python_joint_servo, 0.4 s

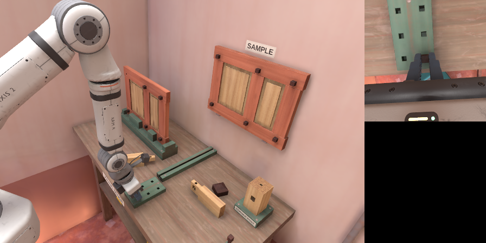R joints 34 50 131 -2 -20 1, 420 -239 823, 27 -17 -95, -54 -84 0, 13. Torso joints 608. Base. Camera -95 -546 1503, 82 24 -52, 31 -95 5
arm.servo_j([0.591, 0.874, 2.289, -0.028, -0.345, 0.012])
arm.gripper.move(0.013)
torso.move(0.608)
base.move(0.000, 0.000, 0.000)

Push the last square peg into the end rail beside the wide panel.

arm.servo_j([0.588, 0.842, 2.302, -0.025, -0.326, 0.013])
arm.gripper.move(0.000)
